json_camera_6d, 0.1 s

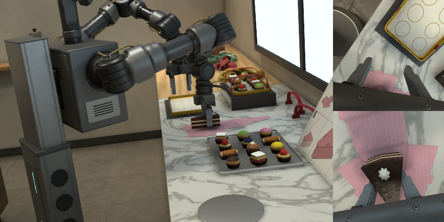R 165 42 1843, 11 96 27, 21 24 -95, 43. L 65 -92 1976, 10 95 30, 87 -23 44, 66. Base. Camera 584, -11 -96 -27
{"right": {"position": [0.165, 0.042, 1.843], "rotation": [0.970, -0.166, 0.178, 0.215, 0.238, -0.947], "gripper": 0.043}, "left": {"position": [0.065, -0.092, 1.976], "rotation": [-0.483, -0.220, 0.848, 0.870, -0.227, 0.437], "gripper": 0.066}, "base": [0.000, 0.000, 0.000]}

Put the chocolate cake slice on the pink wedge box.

{"right": {"position": [0.165, 0.050, 1.844], "rotation": [0.969, -0.168, 0.179, 0.216, 0.239, -0.947], "gripper": 0.041}, "left": {"position": [0.065, -0.092, 1.976], "rotation": [-0.483, -0.221, 0.847, 0.870, -0.227, 0.437], "gripper": 0.066}, "base": [0.000, 0.000, 0.000]}
